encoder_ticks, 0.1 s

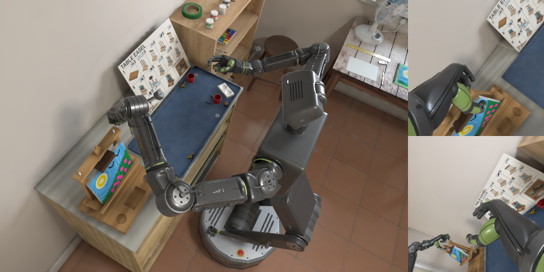R joints 77 89 -99 125 78 27 100, 445 -229 290, 26 94 23, 97 -25 -6, 51, tips 15 14 124, 23 79 125, 6 79 125, -10 40 66, -21 39 60. L joints 120 49 -98 85 95 -76 17, 555 265 334, -5 9 -99, -95 31 8, 35, tips 16 -8 121, 17 -73 108, 6 -43 75, -10 -40 66, -21 -39 59. Torso joints 423. Base. Camera 80 718 1276, 19 -51 -84, -87 -49 10
2921,3065,921,3471,2931,2354,3183,51,15,14,124,23,79,125,6,79,125,-10,40,66,-21,39,60,3413,2608,932,3012,3128,1179,2240,35,16,-8,121,17,-73,108,6,-43,75,-10,-40,66,-21,-39,59,423,0,0,2048

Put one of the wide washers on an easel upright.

2920,3065,921,3471,2931,2354,3183,51,16,14,124,23,79,125,6,79,125,-10,40,66,-21,39,60,3377,2591,955,3067,3143,1208,2240,25,16,-18,107,17,-70,108,6,-43,75,-10,-40,67,-21,-39,59,423,0,0,2048
